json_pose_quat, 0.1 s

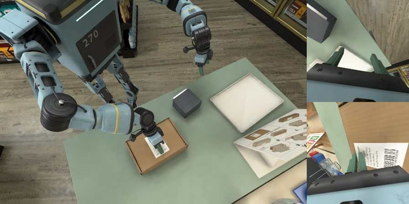R 595 -260 877, 53 -23 -82, -75 33 -58, 6. L 563 240 937, 25 4 -97, -13 99 1, 80. Base. Camera 714 -398 1703, -31 36 -88, 83 56 -7
{"right": {"position": [0.595, -0.260, 0.877], "rotation": [0.166, -0.521, 0.799, -0.253], "gripper": 0.006}, "left": {"position": [0.563, 0.240, 0.937], "rotation": [0.129, -0.062, 0.990, 0.011], "gripper": 0.080}, "base": [0.000, 0.000, 0.000]}

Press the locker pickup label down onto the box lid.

{"right": {"position": [0.589, -0.256, 0.884], "rotation": [0.165, -0.521, 0.799, -0.252], "gripper": 0.008}, "left": {"position": [0.564, 0.241, 0.937]}}
